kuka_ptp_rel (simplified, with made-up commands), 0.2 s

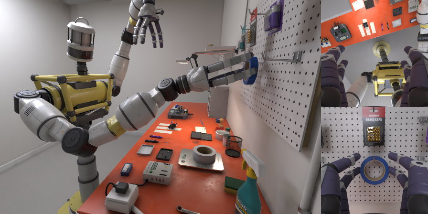R joints 72 7 -41 69 -20 -29 148, 1146 -72 1345, 92 21 34, 22 -97 0, 95, tips 29 -61 235, 29 60 235, -29 65 235, -29 -65 235. L joints 164 11 -133 59 -21 115 -59, 536 200 1499, 0 0 -100, -7 -100 0, 202, tips 29 117 235, 29 -117 234, -29 -117 234, -29 117 234. Torso joints 509. Camera 1146 -840 1333, -44 87 -24, 89 45 0

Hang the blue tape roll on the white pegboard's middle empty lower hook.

R: PTP_REL {A1 -0.31, A2 -0.20, A3 0.25, A4 -0.30, A5 -0.46, A6 0.38, A7 0.11}
R: GRIP(137.6)
R: SET_thumb({thumb_x 0.0, thumb_y -21.8, thumb_z 0.0})
R: SET_index({index_x 0.0, index_y 21.7, index_z 0.0})
R: SET_middle({middle_x 0.0, middle_y 23.0, middle_z 8.5})
R: SET_ring({ring_x 0.0, ring_y -22.5, ring_z 8.5})
L: PTP_REL {A1 -0.14, A2 -0.09, A3 -0.02, A4 -0.16, A5 -0.02, A6 0.03, A7 -0.04}
